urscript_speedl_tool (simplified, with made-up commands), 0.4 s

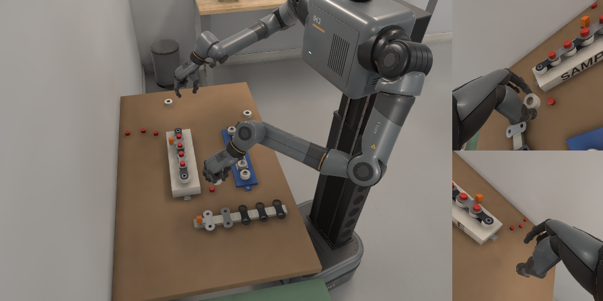R -177 858 1252, 0 100 1, -96 0 -27, 31, tips 17 14 123, 26 78 125, 6 44 75, -13 40 66. L -46 918 823, -1 100 -1, 96 1 28, 16, tips 17 -24 123, 26 -69 125, 6 -45 64, -13 -42 57. Base. Camera 1012, -1 69 72, 100 2 0

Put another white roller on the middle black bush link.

right: speedl(in_tool([0.000, 0.000, 0.000, 0.00, 0.00, 0.00]), a=5)
right: rq_move(172)
right: set_thumb([0.000, 0.000, 0.000])
right: set_index([0.000, 0.000, 0.000])
right: set_middle([0.000, 0.000, 0.000])
right: set_ring([0.000, 0.000, 0.000])
left: speedl(in_tool([0.169, 0.170, -0.009, 0.00, 0.00, 0.00]), a=5)
left: rq_move(251)
left: set_thumb([0.000, 0.000, 0.000])
left: set_index([0.000, 0.000, 0.000])
left: set_middle([0.000, 0.000, 0.000])
left: set_ring([0.000, 0.000, 0.000])
set_base([0.000, 0.000, 0.000])
